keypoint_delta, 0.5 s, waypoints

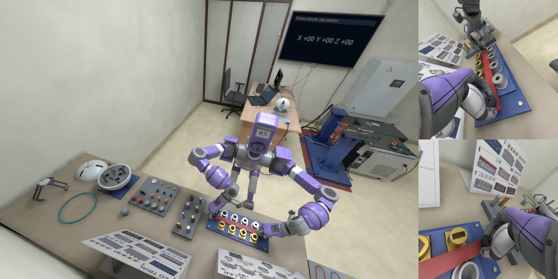R 85 948 428, 0 100 0, -92 0 -38, 28, tips 14 25 124, 24 68 125, 6 68 125, -10 43 56. L 377 948 327, 1 100 0, 99 -1 -14, 29, tips 16 -25 124, 23 -68 125, 6 -68 125, -11 -43 55. Base. Camera 1000, 3 63 78, 100 -6 0

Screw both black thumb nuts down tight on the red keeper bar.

R499500501467501534532501467t500497499i500503500m500502500r500499506 L499500501488500547510500457t501502500i500500500m500499500r500501503 B500500500
